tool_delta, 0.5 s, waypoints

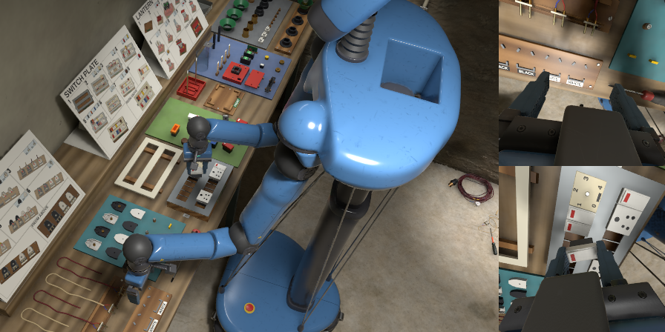R -27 1404 1053, 1 100 1, 99 -1 11, 43. L -158 1381 599, 0 100 0, 28 0 96, 94. Base. Camera 1508, 9 79 61, 99 -11 0

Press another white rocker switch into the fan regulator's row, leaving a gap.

R481476518500499554491 L500500500 B500500500
